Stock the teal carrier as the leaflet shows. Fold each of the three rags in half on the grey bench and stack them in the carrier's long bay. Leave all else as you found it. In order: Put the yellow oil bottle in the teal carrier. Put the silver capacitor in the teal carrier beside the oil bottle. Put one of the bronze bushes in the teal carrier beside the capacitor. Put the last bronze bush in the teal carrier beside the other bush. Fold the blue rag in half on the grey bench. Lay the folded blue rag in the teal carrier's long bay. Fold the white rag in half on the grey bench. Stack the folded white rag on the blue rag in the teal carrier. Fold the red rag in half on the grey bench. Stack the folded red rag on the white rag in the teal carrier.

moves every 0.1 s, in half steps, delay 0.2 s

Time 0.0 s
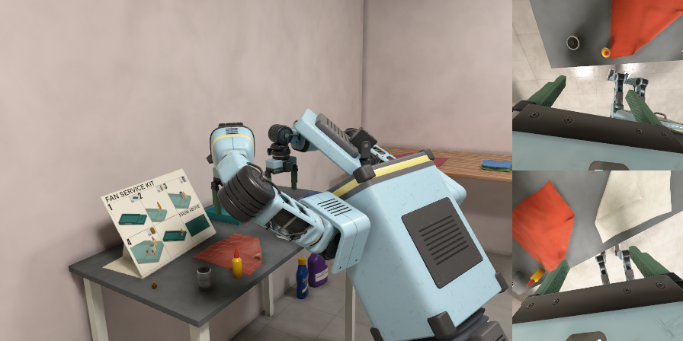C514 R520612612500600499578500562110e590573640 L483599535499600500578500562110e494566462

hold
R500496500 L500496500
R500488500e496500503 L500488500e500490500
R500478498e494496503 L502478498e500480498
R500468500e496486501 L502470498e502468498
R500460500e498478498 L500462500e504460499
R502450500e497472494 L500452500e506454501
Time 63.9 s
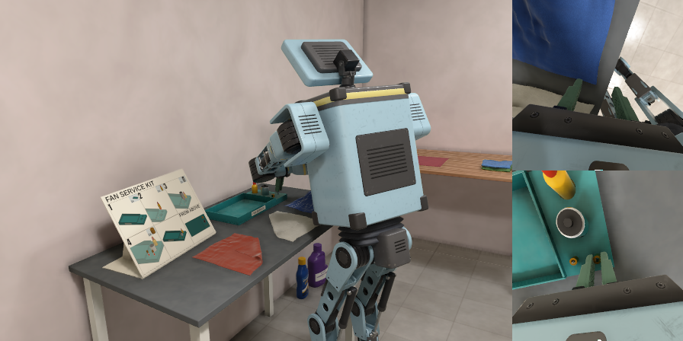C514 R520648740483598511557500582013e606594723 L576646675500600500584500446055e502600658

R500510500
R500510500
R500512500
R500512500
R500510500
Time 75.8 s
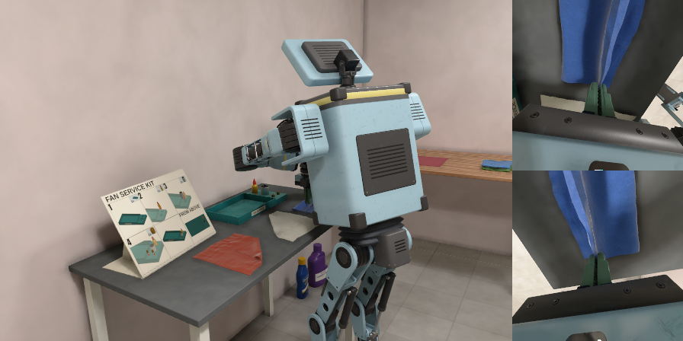C514 R582652735500600500418500557003e659588731 L553651691500600500583500444003e487589655

R512508491500500500517 L511506493500500500517
R511500493 L511500493
R510500492500500500514 L512500491500500500514
R511500493 L511500493
R511500493 L511500493
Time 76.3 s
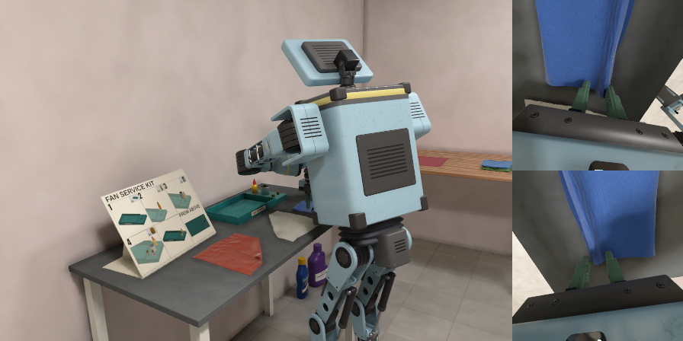C514 R585655733500600501417500556042e662589730 L557655689500600500583500444042e489591655

R507500495
R502500497
hold
hold
R496476502 L498474503
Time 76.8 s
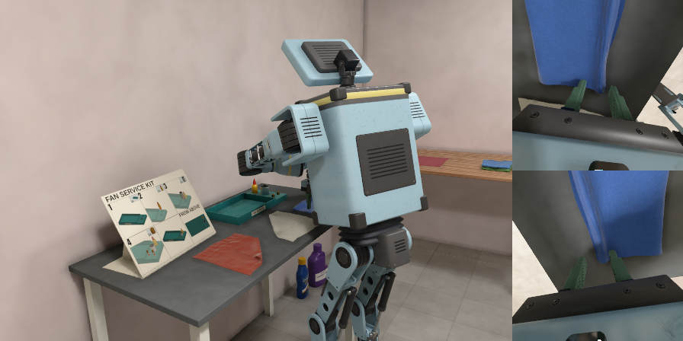C514 R587655732500600501417500556042e664588729 L558655688500600500583500444042e490592656

R489454507 L489452510
R458454524 L462456529
R429474538498500499500 L438474547
R418488545 L427488557e468472491
R425496544 L431496555e475476492
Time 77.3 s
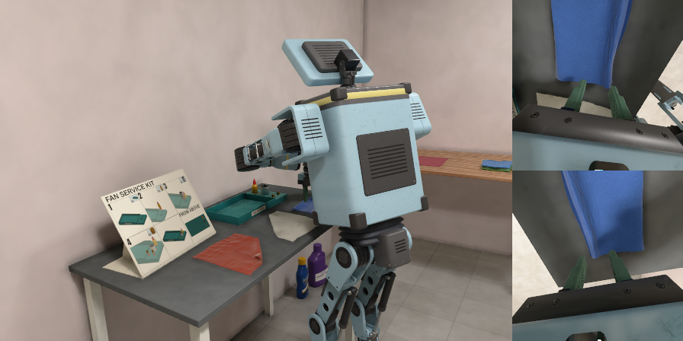C514 R576647737500600500417500556042e656587732 L549646695500600500583500444042e485587655

R444498532 L448500541
R463500520 L468500527
R482500510 L485500514
hold
R500500500
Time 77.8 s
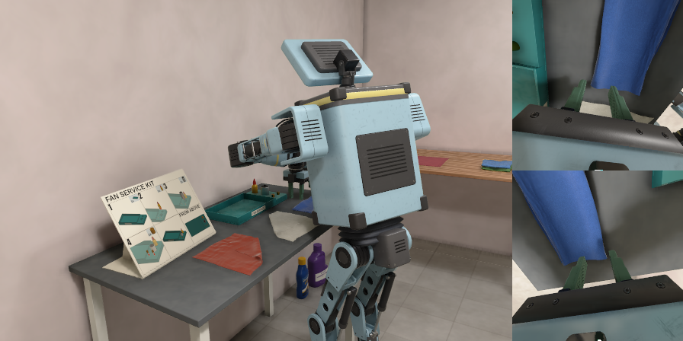C514 R565646744500600500417500556042e642587734 L539646703500600500583500444042e481583654

R500500500
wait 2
R500508500499498497500 L499508497499502497500
R501524503495496493500 L500520496497506494500
R500536504494494490500 L501532494493508491500
R499540506495494493500 L500536496493506491500
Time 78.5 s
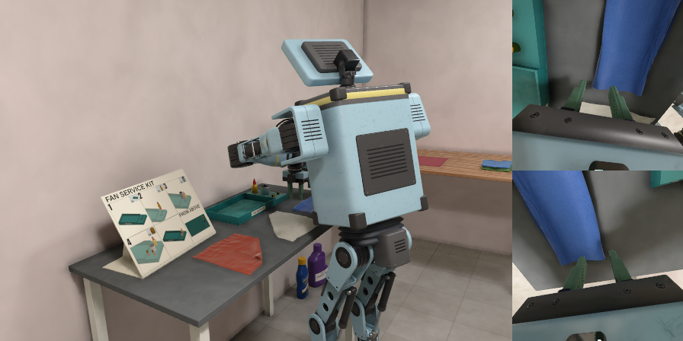C514 R565649744503600498417503555042e640588733 L539648703502600499581498442042e481584653

R500540504497496494500 L500536496496504495500
R502536501 L502534497
R500526500500500500500 L501526498
R500516500 L500516500
R500510500 L500510500
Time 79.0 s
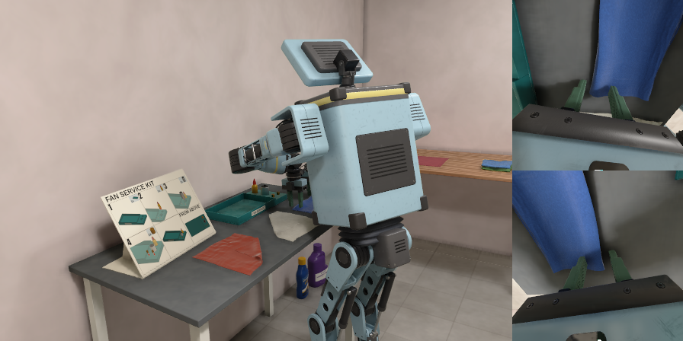C514 R565659745507600496415508552041e636591732 L539657702506600495579493440042e482589652

L500508500
R504508498500500500490 L503506499498500499490
R507506495 L506502497
R513506494499500497486 L510502494501500498479
R517504491 L515502490
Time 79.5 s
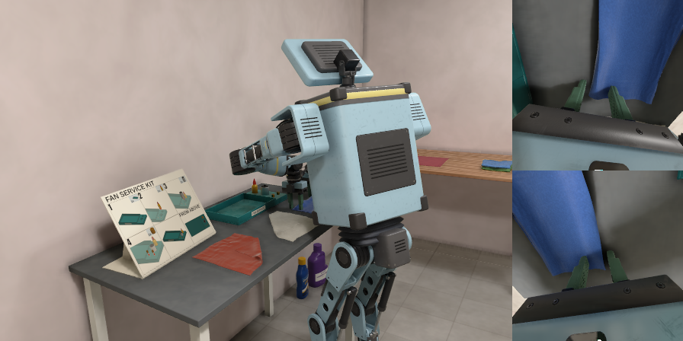C514 R565659745506600496415507552025e637591732 L539659702506600495579492440025e483590652

R518504490499500497490 L512500491500500500490
R517504491 L512502491
R514504492498500499494 L512504491498500499494
R514504492498500499494 L512504491498500499494
R511506493 L514508487
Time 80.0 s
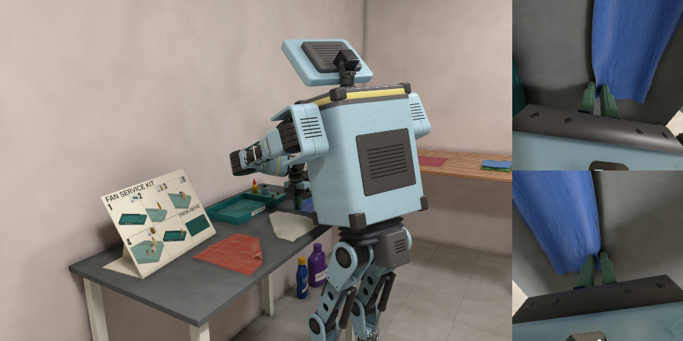C514 R568659743507600496415508552003e640592732 L541658700506600496580493440005e483590652

L511506490
hold
L505506496500502500490
hold
L505510496498500499500
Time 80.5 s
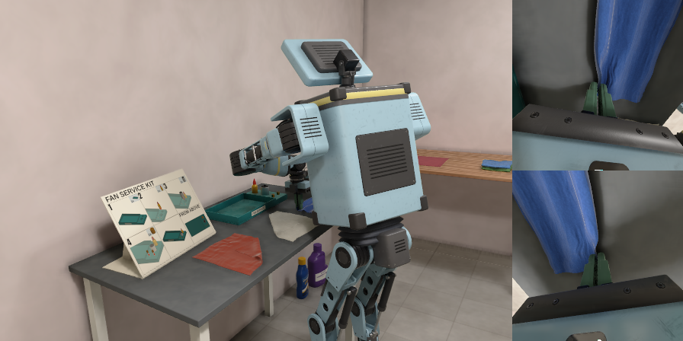C514 R569659742506600497415507552003e641592732 L543657699506600496579493439003e483590652

hold
hold
R505484499 L504488498
R505462499 L501462498
R501444503500502500500 L493444505502502501500
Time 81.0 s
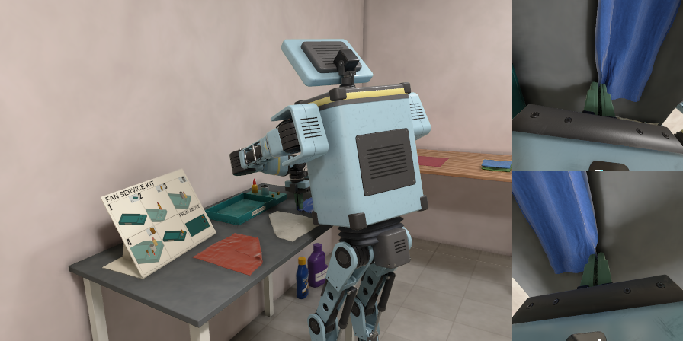C514 R569658742507600496415508552003e641591732 L543656699507600495579492439002e483590652

R496436500500506500500 L484434512502506501500
R489426498502516501500 L468426519501512503500
R488416500502526504500 L453418528502518504500
R486408501504532505500 L448414534502522504500
R484406500504532505500 L447418536502524504500e482440503
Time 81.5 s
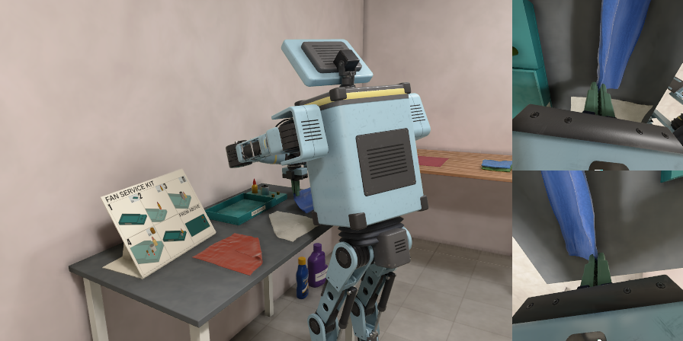C514 R568639742505600496421506562003e642585735 L537637703504600497574495433002e478580653

R484412500504530505500 L448422534502522504500
R487424499503528502500 L452428530502520504500
R489442498502520501500e489470507 L464446523502516504500
R491462499502514501500e495468509 L475466515502510501500
R497482501e500478504 L489484507502504501500
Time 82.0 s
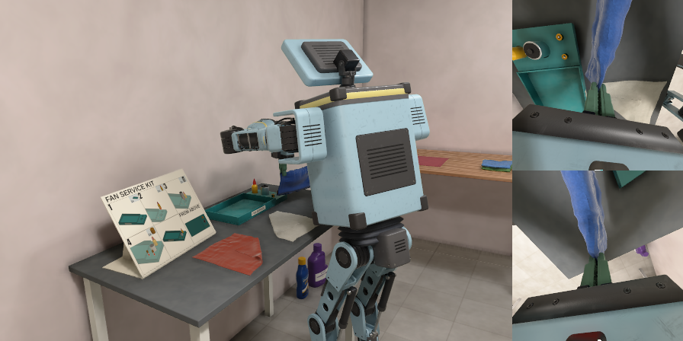C514 R564616742501600499441501581003e640576737 L523616712501600499559499419002e474566653

R500496500 L496496502
hold
hold
hold
hold
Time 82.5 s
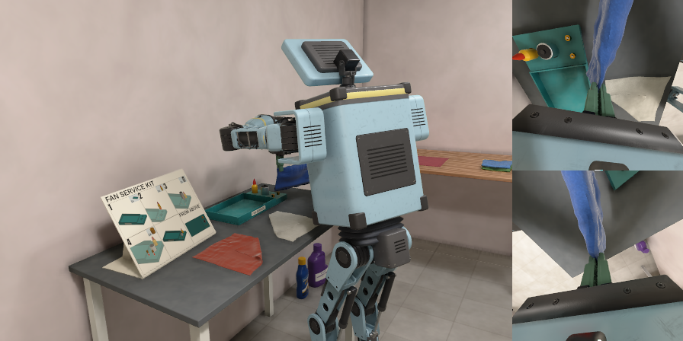C514 R564614742501600500442501582003e639573738 L522615712500600500558500419002e474565653

hold
B499501503
B495503513
B490507530
B484511546
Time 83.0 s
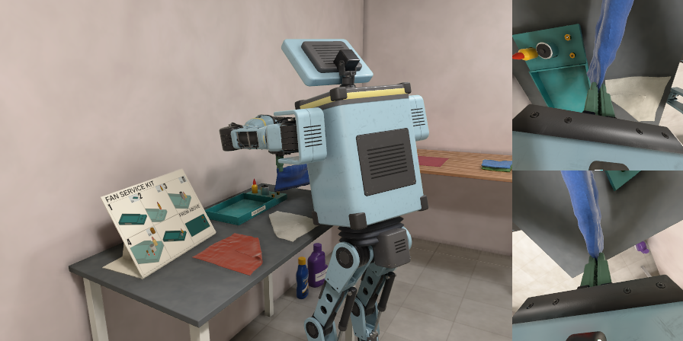C514 R561615740501600499440501580003e637573737 L520615709500600500560500420002e474565650

B479513558
B476515565
B476515566
B478514562
B481512553
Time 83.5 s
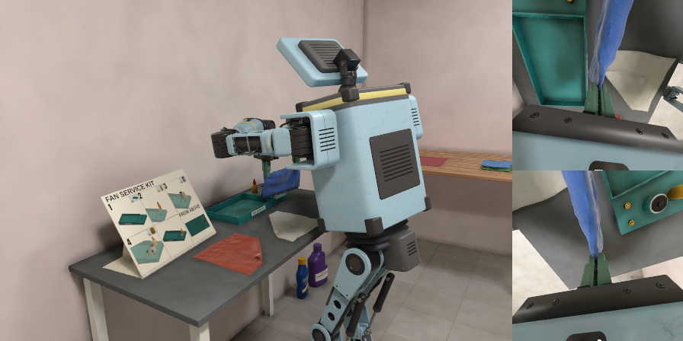C514 R534614716501600500424501565003e611573732 L501615677500600500577500436002e470565612

B486509539
B492505522
R501502504498500501500
hold
hold
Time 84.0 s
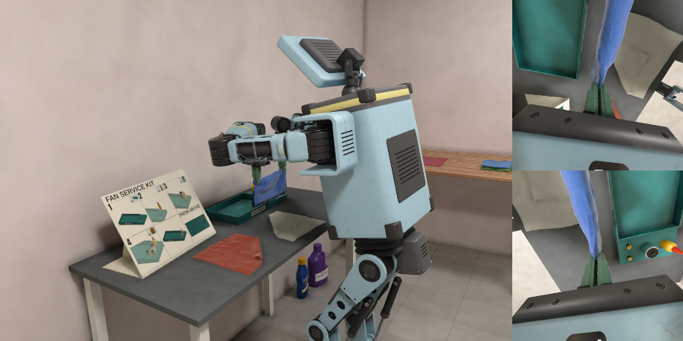C514 R524614704501600500418501557003e597573726 L496615662500600500583500444002e471565589

hold
hold
hold
hold
hold
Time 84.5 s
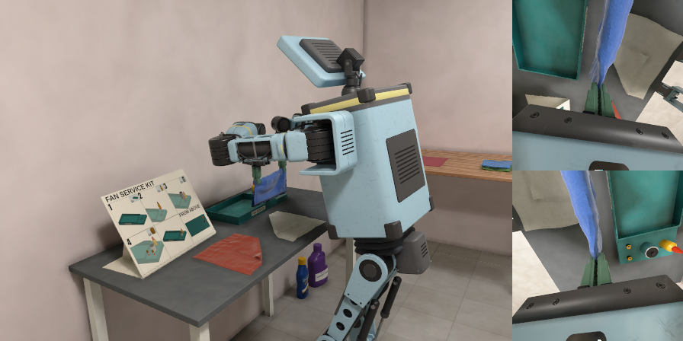C514 R525614704501600500418501557003e597574727 L496615662500600500583500444002e471565590

hold
hold
hold
hold
R478502511504500505500 L478502511504500505500
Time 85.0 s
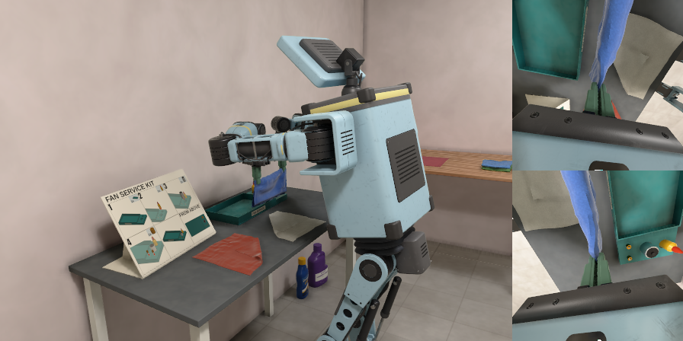C514 R525614704501600500418501557003e597574727 L496615662500600500583500444002e471565590

R451504522505498509500 L451502522505498509500
R426506533507498512500 L426504533507498512500
R412510538511498517500 L414508540510498515500
R418524536511498517500 L423524535511498517500
R436542529510498512500 L441542525510500515500
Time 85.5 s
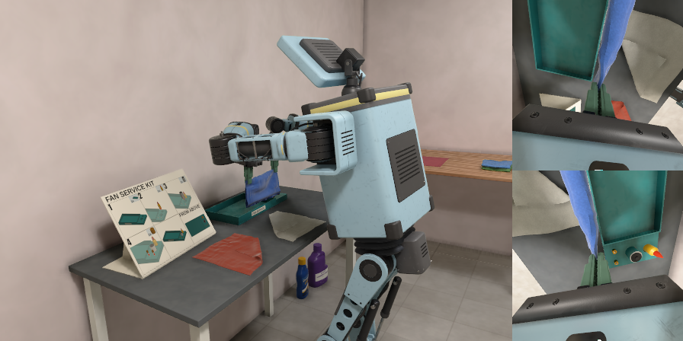C514 R510616711492600505417490556003e590573724 L481616669492600505583509445002e472565591

R466562515506498508500 L467560514
R487572506504500507500 L486570509504500505500e506528501
R482570512505500509500 L483568514506500508500
R467560522507500512500 L467558522509500511500
R456554528507500512500 L456554528509500514500
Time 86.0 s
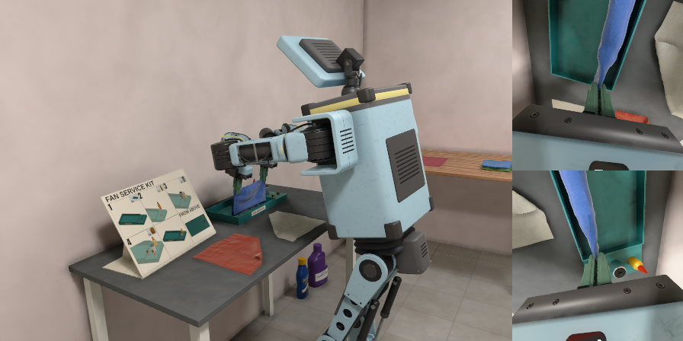C514 R500631716483598511418480554003e586580720 L472631674483598511582520446002e473571592

R453552531510500512500 L454552530509500514500
R454552530510500512500 L456550531509500514500
R457550530509500514500 L456550528509500514500
R460546527506498511500 L460546527509500511500
R462542523506498508500 L465540524506500508500
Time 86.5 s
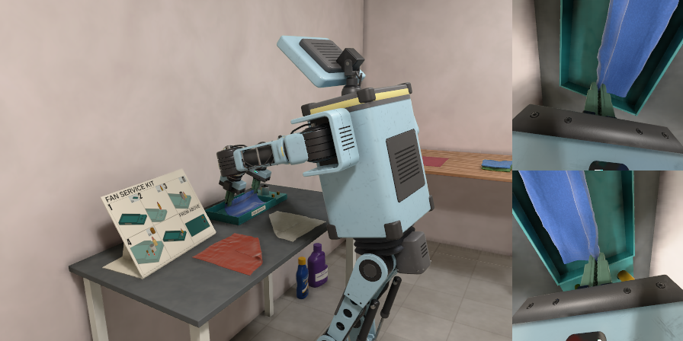C514 R487647725472594519422466552003e580586713 L458647682471594519578534448002e478578597

R468532518504500505500 L471532518
R479524515501502502510 L480526514501500502511
R489510509 L489510509
R497500503500500500515 L497500503500500500516
L500496500
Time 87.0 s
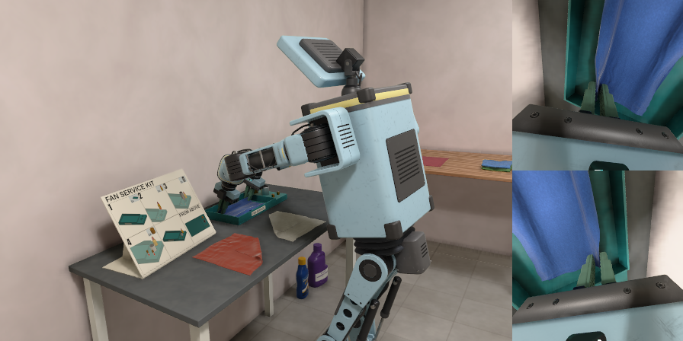C514 R481654729470593521423463552013e573588707 L452654686469593520577537449013e483583602

R500496500 L500496500
hold
hold
hold
R505476496e512486518 L505472496
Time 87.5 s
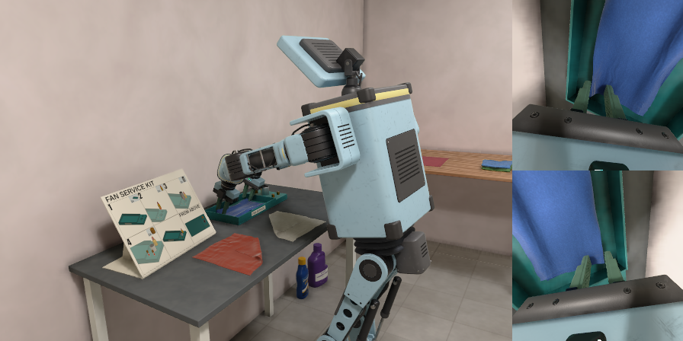C514 R481653729469593521423463551026e573588707 L452653686469593520577537449026e483582602

R511448491e523476531 L511444491e472466479
R523426481 L525424480
R537426467499500498503 L542426463497502497505
R557454450496502495500 L561456442495502494500
R570484434494502492505 L574488429494502489503
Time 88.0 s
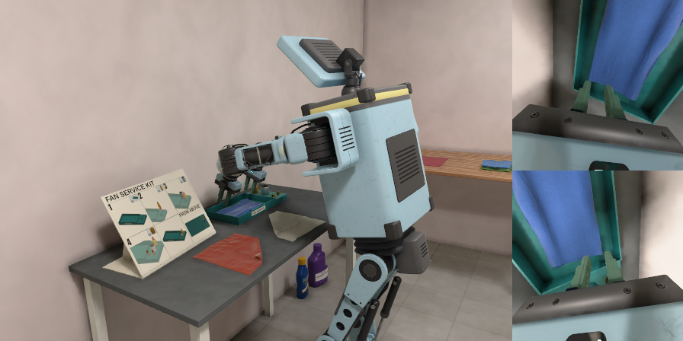C514 R485639724469593521423463551027e579583715 L458639681469593520577537448031e476575595

R577506427492502491500 L580508424493502488500e474502446
R577510427492504491503 L580510421492502491503e478502451
R577512427492504491500e538510515 L582512420492502491500e483506454
R577514424492502491503 L583516421491502489503
R577512424492502491500 L581514423491504489500
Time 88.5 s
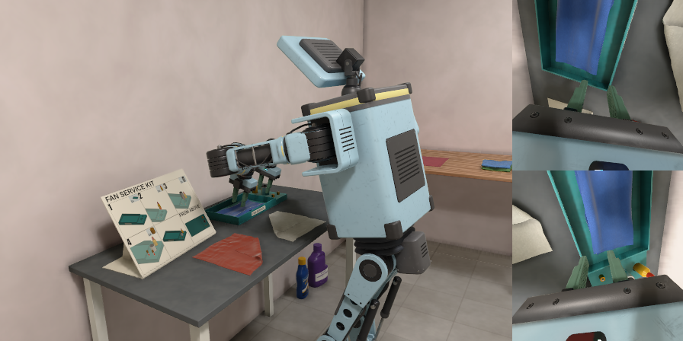C514 R507638704477596516422472555038e592586721 L481639659478597515579526444040e469575581

R578516425491502489503 L583516421493504488504
R577514427492502491500 L580514421493502488500
R578512425494502489503 L582514420491502489503e496512473
R577512424494502489500 L583512421491502489500
R577512427492502491503 L581512423492502491503
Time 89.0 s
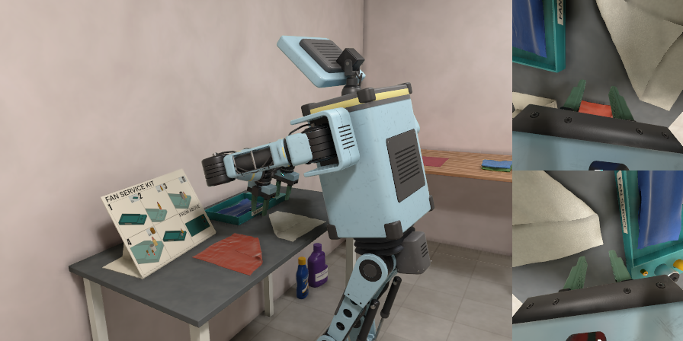C514 R528641683486598510421482558044e600590722 L503642638488599509579515441047e467579571

R577512427492502491500e513518494 L581514423494502489500
R576512425492504491503 L580512424494502489503
R576512425492504491500 L574510426492504491500
R574510426492502491500 L569510433492504491500
R571510432494502492500 L553508448494502492500
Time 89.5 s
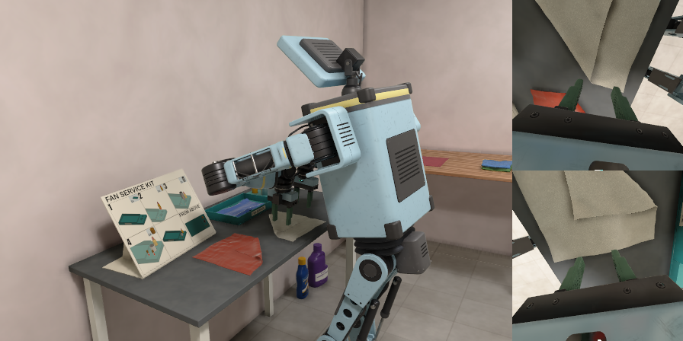C514 R547645665493600505421492561050e604597720 L523645619496600503579505438053e468585566

R564510439495502491504 L536506468496500495500
R547506453496500493500 L519502485e501502504
R531504469496500495500 L506500495
R516502484
hold
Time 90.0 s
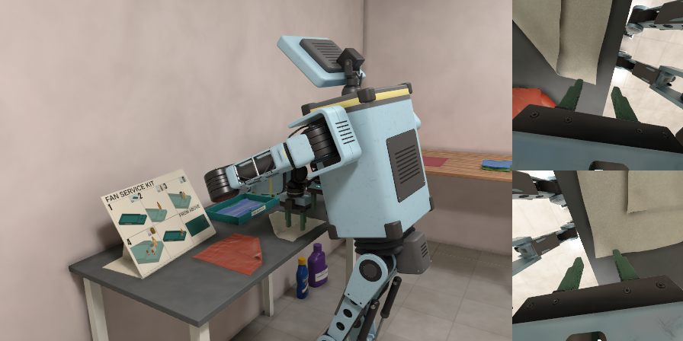C514 R563647651499600500422499562054e604604715 L531646611500600500578501438053e470588566

hold
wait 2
R497508505500504500500 L495506504500496500500
R493522514500512500500 L489520509499488498500
R491534518500516500500 L487530513499482498500
R488538517500516500500 L487534516500480500500
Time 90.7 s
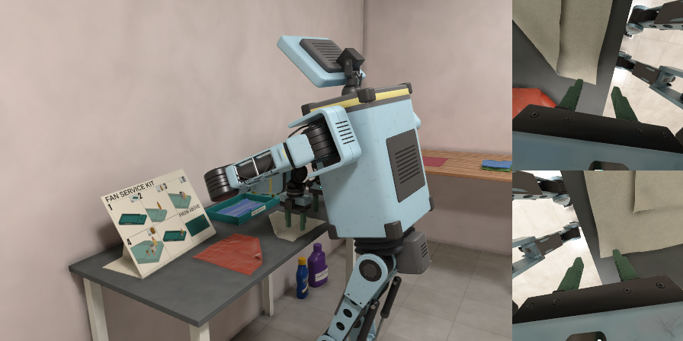C514 R562648651500600500423500564054e605605715 L531647611500600500580500440053e470589565

R490538513500512500500 L489536512500484500500
R496536508500506500500 L492538506
R500528503500502500500 L497530503
R500518500 L500518500
R500510500 L500510500
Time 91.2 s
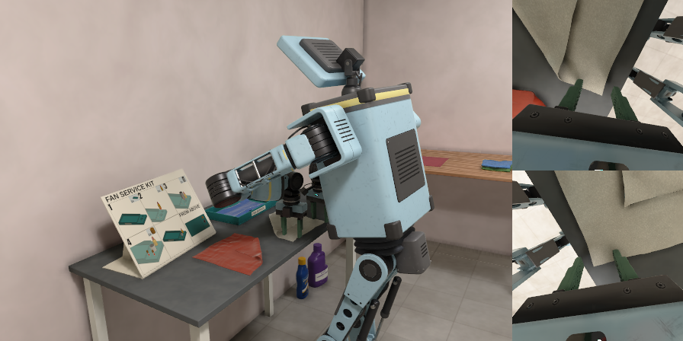C514 R560658655500600500430500572054e610607714 L528657614500600499587499450053e471594563

R500506500 L500506500
R498508501500500500489 L498504501500500500490
R495506507 L495502504
R492506509499500498479 L491502505500500500488
R494506508 L488502507
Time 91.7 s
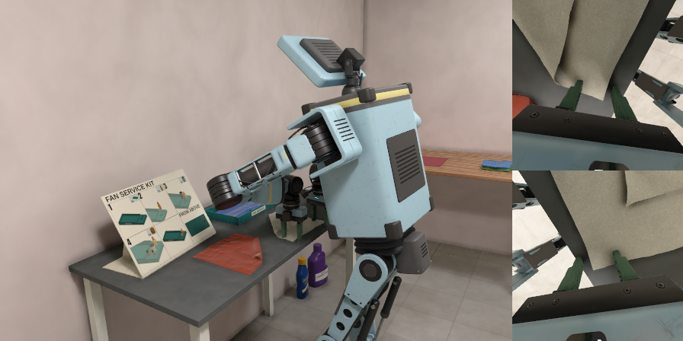C514 R560659655499600501431499572046e610607714 L527659615500600500587500450043e472594563

R495506504499500498490 L489502506500500500490
R494506508499500498500 L487504506500500500500
R495506507497500497490 L488504505499500498490
R490506510499500498490 L484506508
R494506508499500498494 L487506506500500500494
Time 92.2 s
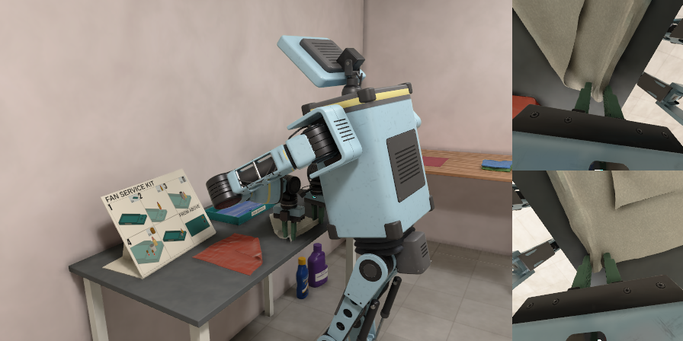C514 R557659657499600501431499572015e609606715 L525659616500600500587500450015e471593563

R490506510500500500494 L484506508501500502494
R492506509 L485504507
hold
R494506508
L493506504
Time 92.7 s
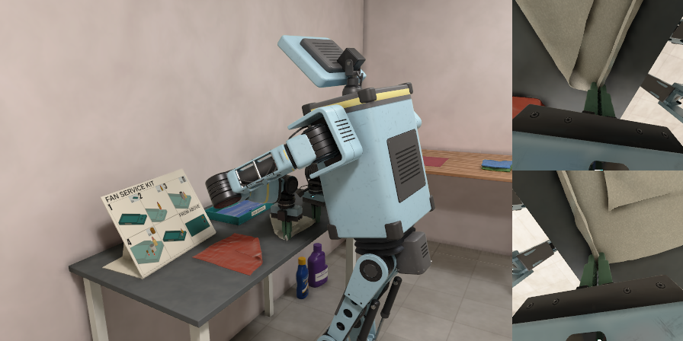C514 R556659658500600500431500572005e609606715 L523659617501600500586499450003e471592562

hold
hold
R495484507 L493482504
R495458507 L493458504
R496434508500496500500 L498434504
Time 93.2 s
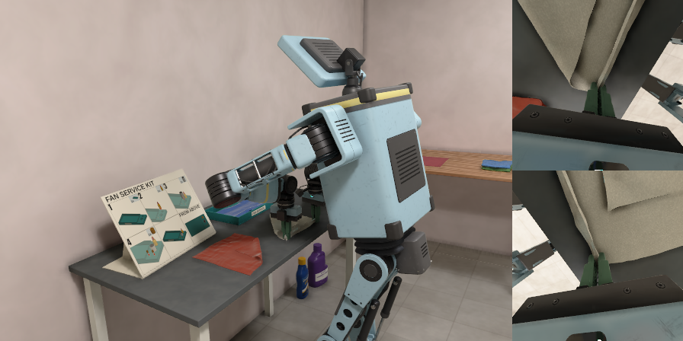C514 R556656659500600500431500572003e609605716 L522656618501600500587500450003e470592562

R501418507500492500495 L503418503498502501500
R502406509501492502500e472446526 L505406503498504501500
R502400512502490499500e461414537 L507400505
R500398513502488499500e461388540 L506396508498504501500
R502396512500490497500e470390533 L506396508
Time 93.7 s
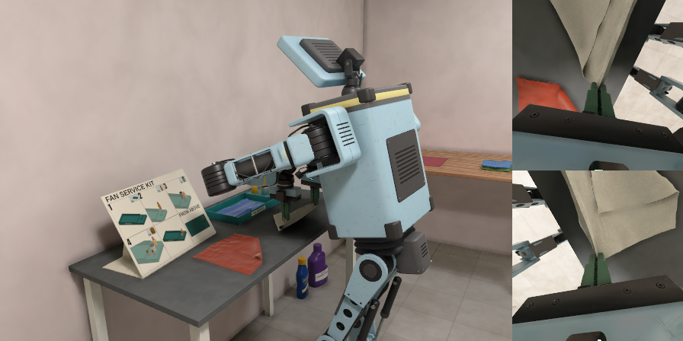C514 R556635661499600500426499567002e602592722 L523635619500600500586500448003e467582567

R502394512499490498500e481396524 L508396506499504498500
R502396512500488500500e487402519 L508398506499504498500
R500402510502488499500e492418512 L506404508498504501500e497428528
R500414510500490497500e498426507 L506414508498504501500e498410520
R499434508500494500500e504432505 L505434506e500424510
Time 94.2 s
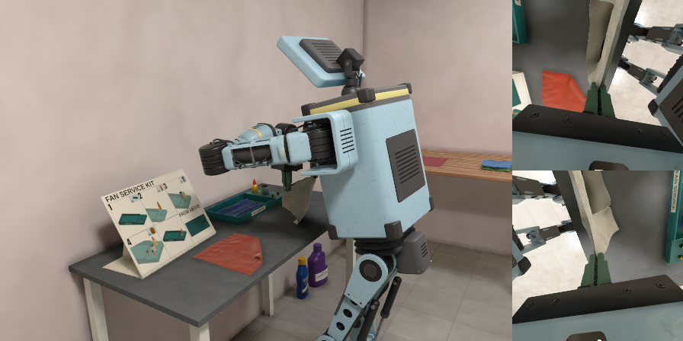C514 R556604664500600501419499559002e597565728 L525604621499600500583501445003e465564575

R501458504500496500500e505454503 L503458503
R498478501 L501478502
R498492501
hold
hold
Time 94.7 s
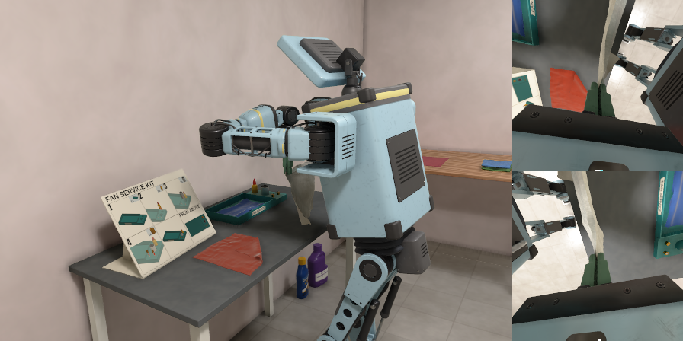C514 R556596665500600501417499556002e598555729 L526596622499600499583500444003e466553577

hold
hold
hold
hold
hold
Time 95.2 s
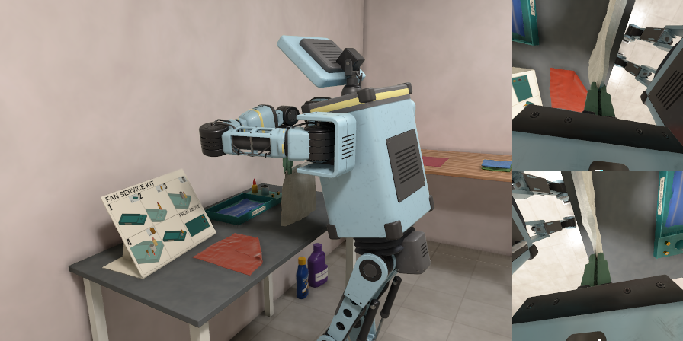C514 R556596665500600501417499556002e598555729 L526596622499600499583500444003e466553577

hold
hold
hold
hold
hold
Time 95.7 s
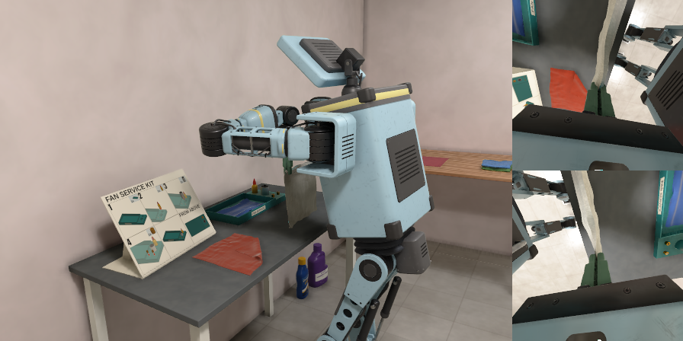C514 R556596665500600501418499557002e598555729 L526596622499600499583500444003e466553577

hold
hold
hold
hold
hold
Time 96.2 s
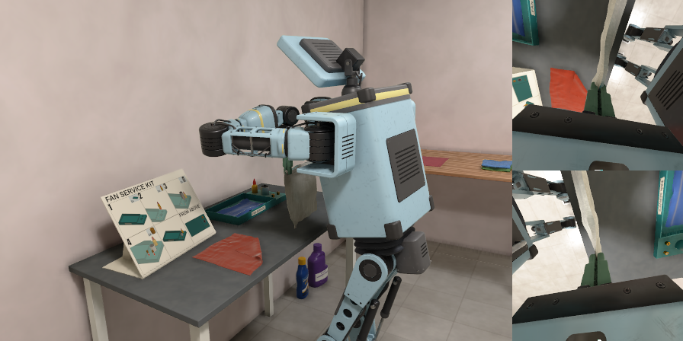C514 R556596665500600501418499557002e598555729 L526596622499600499583500444003e466553577

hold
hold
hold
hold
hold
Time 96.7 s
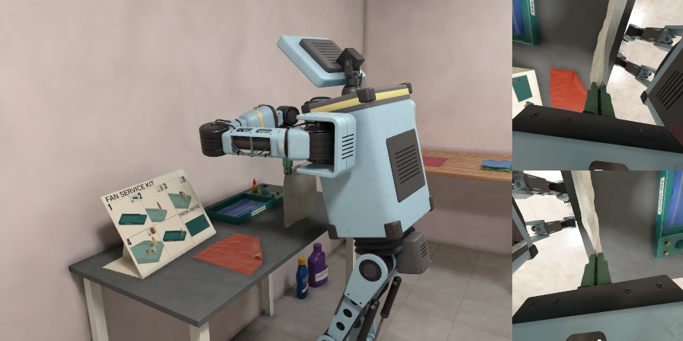C514 R556596665500600501418499557002e598555729 L526596622499600499583500444003e466553577

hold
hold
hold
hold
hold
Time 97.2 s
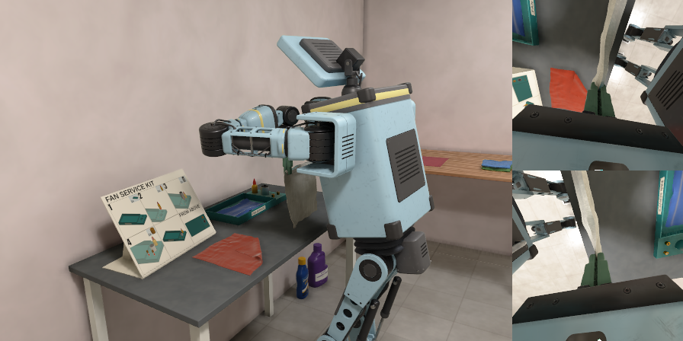C514 R556596665500600501418499557002e598555729 L526596622499600499583500444003e466553577

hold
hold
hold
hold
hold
